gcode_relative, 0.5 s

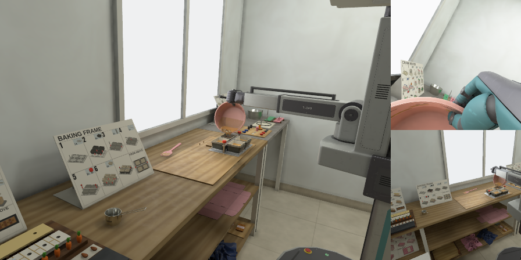R 823 -157 283, 38 -54 -75, 12 -77 62, 0, tips 15 46 121, 19 59 121, 5 61 121, -13 58 118, -27 62 108. Base. Camera -222 1418 570, 64 -72 -25, -74 -67 4

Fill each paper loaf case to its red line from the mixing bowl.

G91 G1 X-1.2 Y3.2 Z3.1 A-3.4 B0.6 C0.5 S0.0
